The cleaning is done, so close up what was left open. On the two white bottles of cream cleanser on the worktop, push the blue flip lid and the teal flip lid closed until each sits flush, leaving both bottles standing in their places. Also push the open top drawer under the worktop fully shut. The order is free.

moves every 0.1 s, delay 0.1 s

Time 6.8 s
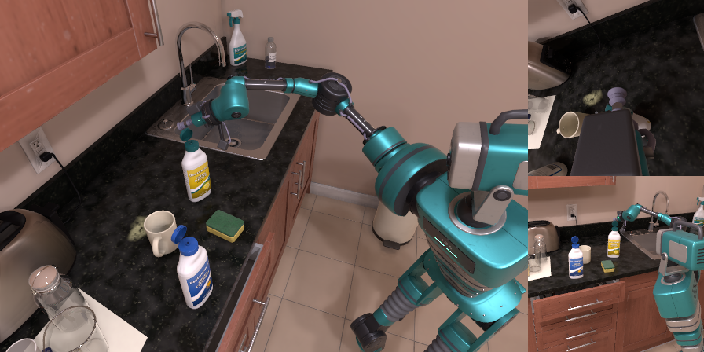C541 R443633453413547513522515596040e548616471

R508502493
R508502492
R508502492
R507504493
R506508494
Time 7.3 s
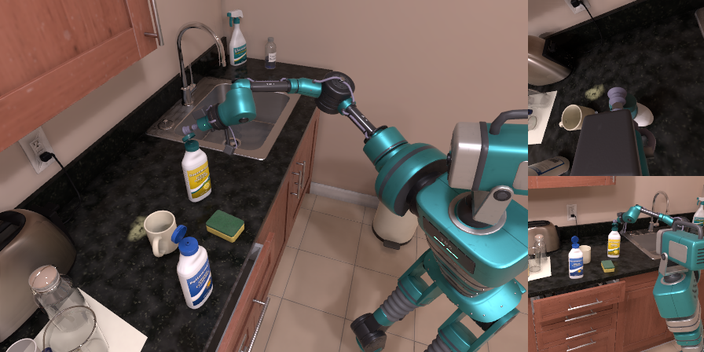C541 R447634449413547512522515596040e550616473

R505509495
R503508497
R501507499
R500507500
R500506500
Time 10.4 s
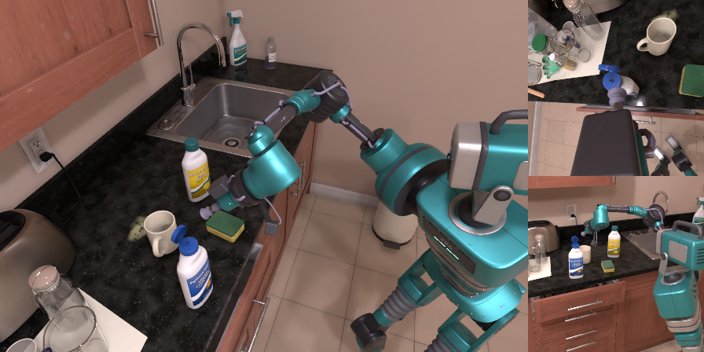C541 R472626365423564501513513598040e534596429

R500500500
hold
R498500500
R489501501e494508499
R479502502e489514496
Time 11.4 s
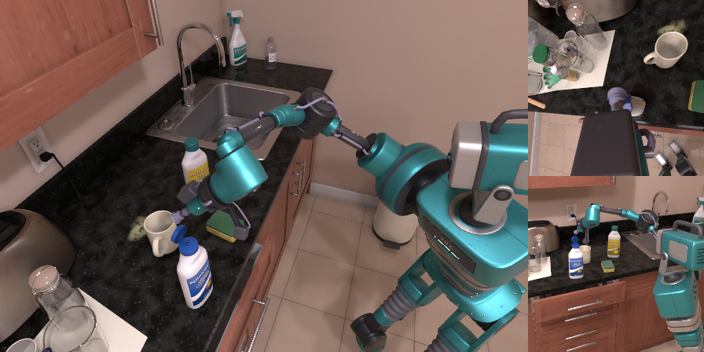C541 R456628365424565501513513598040e528604424

R489512501e494510498
R496510500e497505500
R502507498
R506504497
R508501496
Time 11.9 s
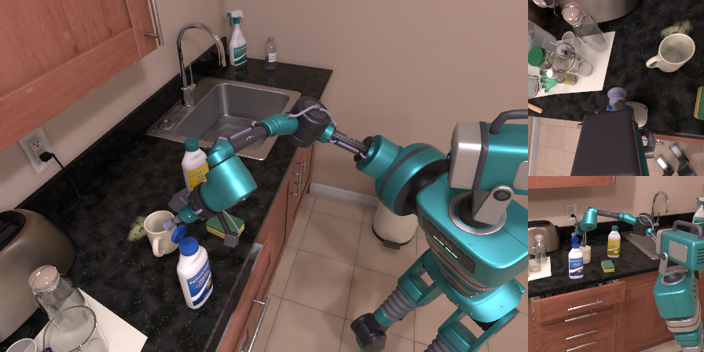C541 R453633365423564501513513598040e525609423

R509501495
R510501494
R510502494
R509502495
R508505495
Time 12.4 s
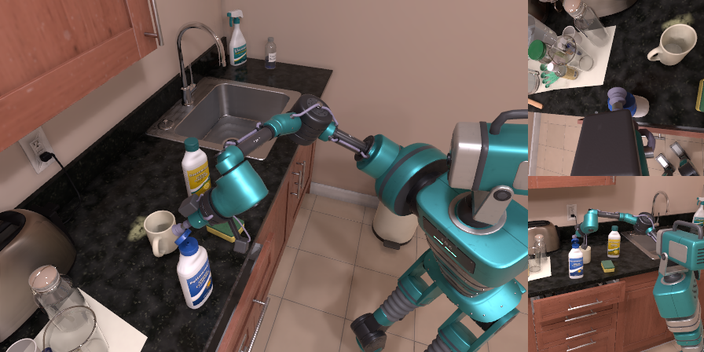C541 R457634362423564501513513598040e526607423

R507508496
R505509497
R503508499e498504501
R501507500e497505501
R500506500
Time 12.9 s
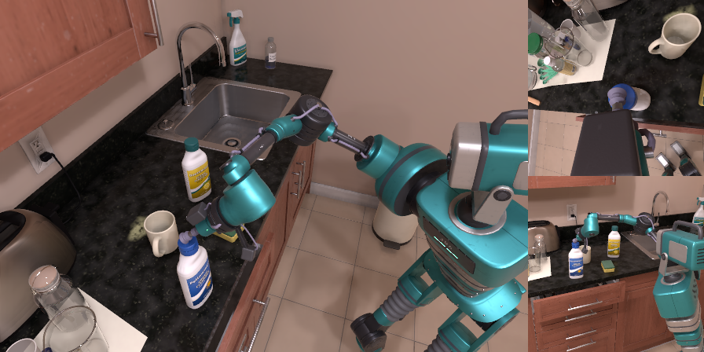C541 R461638360423564501513513598040e526608423

R500504500
R500504500
hold
R499502500
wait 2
R500496500
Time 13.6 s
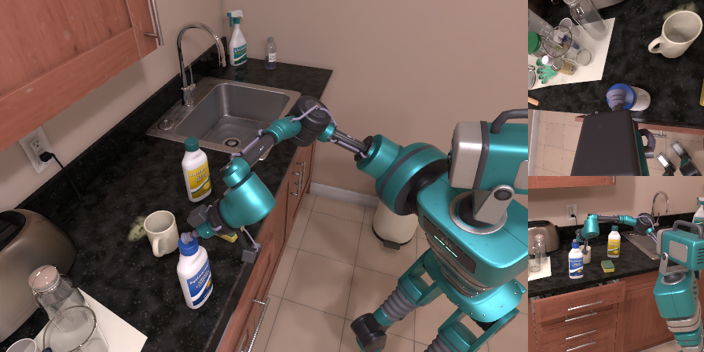C541 R461639360423564501513513598040e525609424

R503490499
R513486496
R525487494500501501500e504493501
R535496499500501502500e505494509
R541507506500501502500e506494515
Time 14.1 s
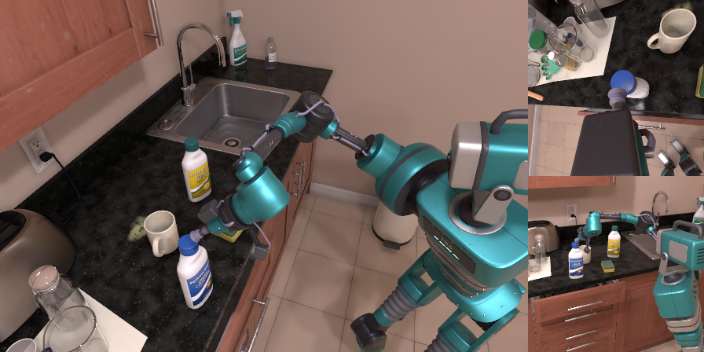C541 R469634359423563502513513598040e527606424

R541520512500502502500e505497516
R537532515501502502500e502503515
R532540516501502502500e499507513
R528543517500502502500e497509510
R526544517500502502500e495512506
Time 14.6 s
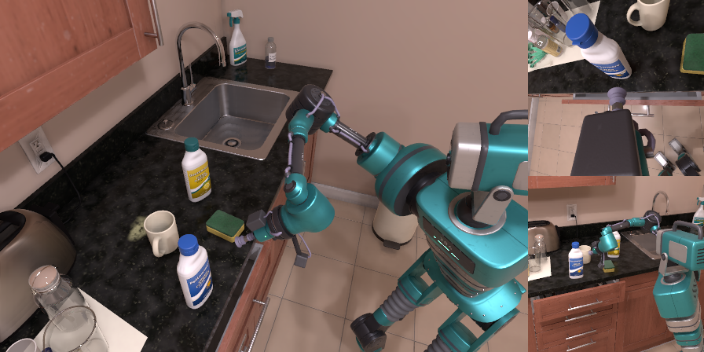C541 R489649366420559504515514598040e529606432

R525545517500502502500e494512502
R524545517e493514499
R523545517501501502500e491516494
R522546517501502502500e489520490
R521547516500502502500e488523487
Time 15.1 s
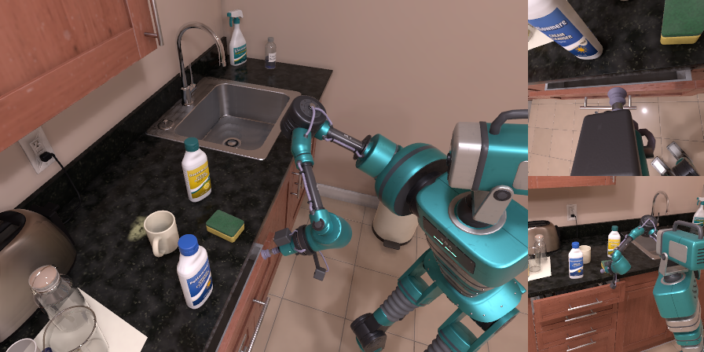C541 R503674376417556506517514598040e525613433

R519547516500501502500e488527484
R517547516500501502500e487531485
R514548516500502502500e489535485
R511550516501502502500e491539485
R505551515501501502500e494539488
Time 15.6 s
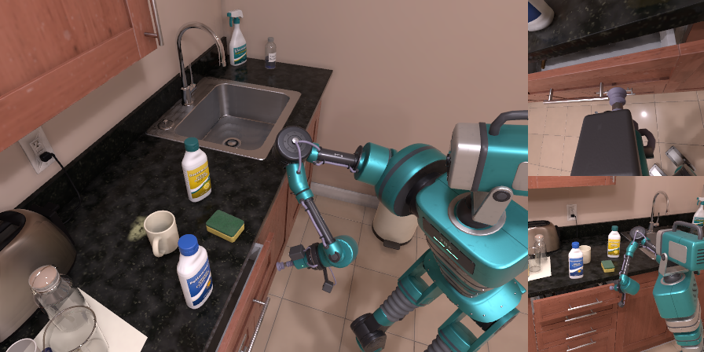C541 R512701385415552509519515597040e519630425

R500550515500501502500e497538493
R494544514e500531499
R489535513e501521504
R484521511e501508508
R481510509
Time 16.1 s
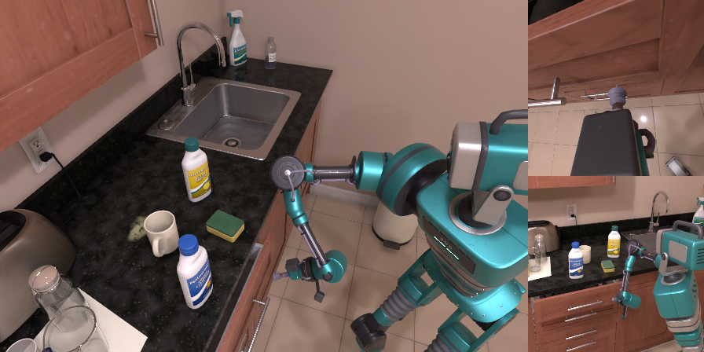C541 R509725393414550510520515597040e517648422

R481502507
R483500506
R483500506
R481499506
R481500506
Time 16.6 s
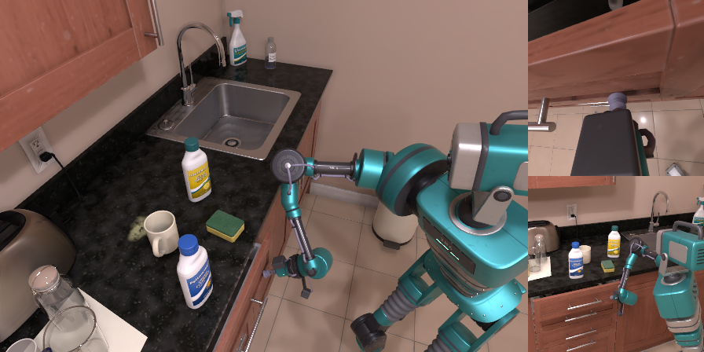C541 R501726396414550510520515597040e517646427

R481500506
R482499506
R483499506
R483500506
R484500505
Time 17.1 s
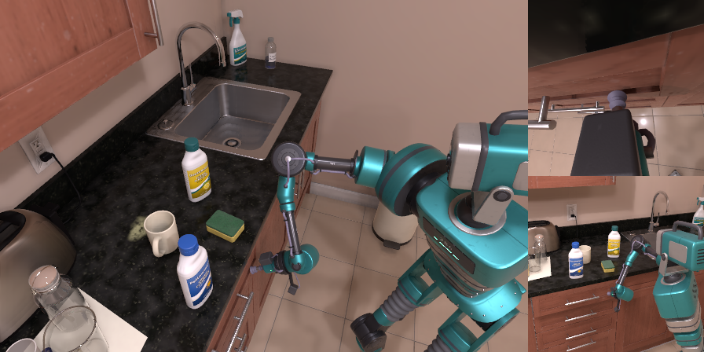C541 R490726399414550510520515597040e518643430

R486499504
R488499504
R491500503
R494500502
R494499502
